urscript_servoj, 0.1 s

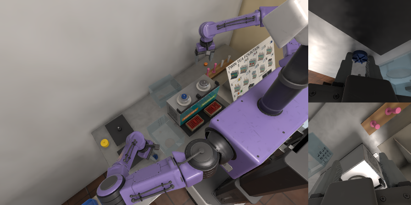R joints 116 48 56 100 -49 -88 99, 518 -238 244, 0 0 -100, -47 -88 0, 77. L joints 82 77 54 111 -64 -72 78, 291 331 20, -35 -21 -92, 51 -86 0, 29. Torso joints 783. Base. Camera 5 389 1004, 50 -23 -83, -58 -80 -13
servoj([2.0250, 0.8380, 0.9834, 1.7440, -0.8570, -1.5400, 1.7264]) # right
rq_move(46) # right
servoj([1.4320, 1.3397, 0.9506, 1.9318, -1.1244, -1.2557, 1.3546]) # left
rq_move(175) # left
set_torso([0.783])
set_base([0.000, 0.000, 0.0000])

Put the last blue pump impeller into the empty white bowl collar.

servoj([2.0659, 0.8467, 0.9826, 1.7496, -0.8175, -1.5774, 1.7321]) # right
servoj([1.4835, 1.3921, 0.9563, 1.9886, -1.1068, -1.3287, 1.3962]) # left
rq_move(186) # left
